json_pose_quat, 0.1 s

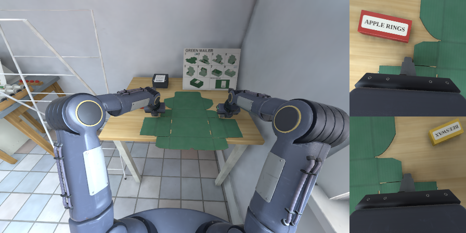R 636 -263 817, 44 0 -90, 0 -100 0, 0. L 634 133 816, 44 1 -90, 1 -100 0, 0. Base. Camera 56 3 1347, 73 3 -69, 4 -100 0
{"right": {"position": [0.636, -0.263, 0.817], "rotation": [0.000, -0.974, -0.001, -0.226], "gripper": 0.000}, "left": {"position": [0.634, 0.133, 0.816], "rotation": [0.002, -0.974, -0.002, -0.226], "gripper": 0.000}, "base": [0.000, 0.000, 0.000]}

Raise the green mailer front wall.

{"right": {"position": [0.623, -0.257, 0.815]}, "left": {"position": [0.621, 0.129, 0.814]}, "base": [0.000, 0.000, 0.001]}
